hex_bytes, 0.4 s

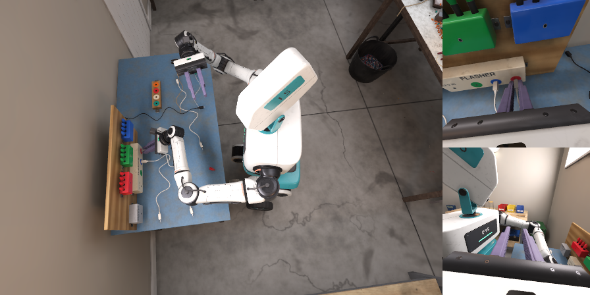R -100 777 517, 27 15 -95, -96 10 -26, 34. L -419 1124 407, -76 65 -9, -12 0 99, 12. Base. Camera 1949, -1 94 35, 100 2 0

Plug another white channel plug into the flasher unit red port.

800800800800800800BC1850802864800800800FFF7FC800800
